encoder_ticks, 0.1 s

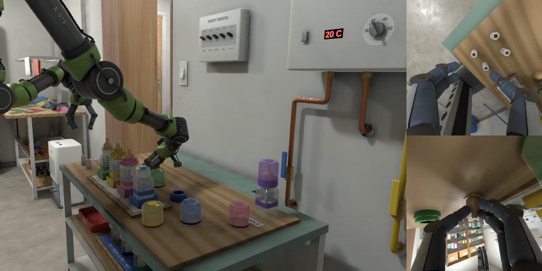R joints -14 29 38 58 -53 150, 542 63 42, -43 54 -73, -84 -53 11, 10, tips 0 -15 144, 12 14 146, -12 10 149. L joints 35 -10 122 40 -101 111, 378 347 184, 0 0 -100, 69 -72 0, 55, tips 0 37 145, 12 -36 146, -12 -36 147. Torso joints 689. Base. Camera 11 -1039 400, 57 80 -18, 81 -58 2
1885,2376,2481,2706,1448,3749,10,0,-15,144,12,14,146,-12,10,149,2450,1937,3431,2507,894,3306,55,0,37,145,12,-36,146,-12,-36,147,689,0,0,2048

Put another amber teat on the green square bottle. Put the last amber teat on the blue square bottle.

1883,2378,2475,2704,1454,3745,12,0,-16,144,12,15,146,-12,11,148,2450,1938,3431,2507,894,3306,56,0,37,145,12,-36,146,-12,-36,147,689,0,0,2048
